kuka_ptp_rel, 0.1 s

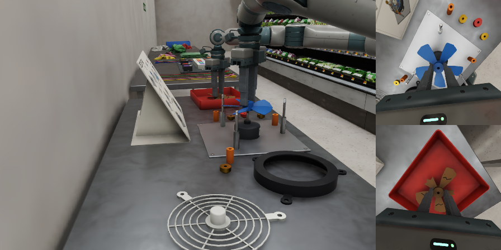R joints 93 40 -93 53 -88 90 -139, 759 -451 865, 0 0 -100, -48 -88 0, 35. L joints 112 14 -104 96 -70 79 51, 572 -11 946, 0 0 -100, -45 -89 0, 33. Torso joints 592. Camera 469 959 1189, 29 -90 -32, -96 -29 -3

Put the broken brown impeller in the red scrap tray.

R: PTP_REL {A1 -0.15, A2 0.02, A3 -0.01, A4 -0.08, A5 -0.03, A6 -0.15, A7 -0.11}
R: GRIP(0.0)
L: GRIP(22.5)
